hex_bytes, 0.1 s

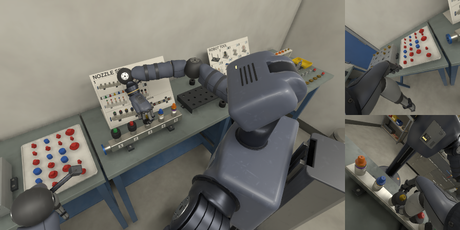R -120 635 626, 0 100 0, 69 0 -72, 35, tips 15 20 125, 24 71 126, 6 70 126, -10 40 66, -22 39 59. L -360 593 207, 0 100 0, 83 0 -56, 96, tips 15 12 123, 21 -106 124, 4 -106 125, -13 -107 122, -28 -104 102. Base. Camera 761, 1 70 71, 100 -1 0

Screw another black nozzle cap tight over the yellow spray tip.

80080080080180391ECE680D84F7E78017D97F28017D77F480080080080D8007F3800800800800800800000800800800800800800800800800800800800800800800800800800
